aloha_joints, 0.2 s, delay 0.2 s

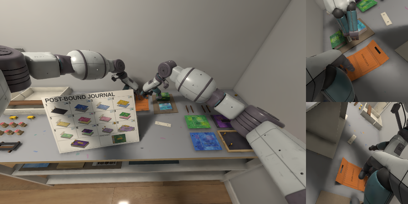R joints 93 23 -64 88 75 -73 -32, 772 64 90, 12 -12 -98, 9 99 -11, 33, tips 23 21 137, 24 95 139, 9 54 93. L joints 124 39 -117 74 123 -57 -57, 821 237 46, -8 24 -97, -18 95 25, 84, tips 22 14 152, 22 -128 153, 8 -54 93. Torso joints 431. Base. Head 5 43. Camera 220 7 570, 73 6 -68, 9 -100 0
[2.163, 0.677, -2.044, 1.283, 2.150, -0.988, -0.995, 0.71, 0.022, 0.014, 0.152, 0.022, -0.128, 0.153, 0.008, -0.054, 0.093, 1.621, 0.400, -1.119, 1.531, 1.305, -1.281, -0.551, 0.28, 0.023, 0.021, 0.137, 0.024, 0.095, 0.139, 0.009, 0.054, 0.093, 0.431, 0.000, 0.000, 0.000, 0.088, 0.749]

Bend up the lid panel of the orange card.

[2.203, 0.713, -2.083, 1.393, 2.050, -0.869, -0.962, 0.71, 0.021, 0.013, 0.152, 0.022, -0.129, 0.153, 0.008, -0.054, 0.093, 1.702, 0.284, -1.159, 1.236, 1.242, -1.277, -0.562, 0.28, 0.023, 0.021, 0.137, 0.024, 0.095, 0.139, 0.009, 0.054, 0.093, 0.431, 0.000, 0.000, 0.000, 0.088, 0.746]
